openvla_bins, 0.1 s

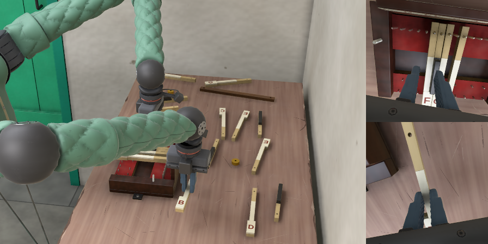R 15 180 1491, 0 85 53, 97 12 -20, 11. L -97 36 1699, -1 85 53, -25 51 -82, 25. Base. Camera 1024, 1 -85 -53

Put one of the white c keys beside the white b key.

122 117 130 128 140 134 16 137 120 133 128 140 136 58 128 128 128
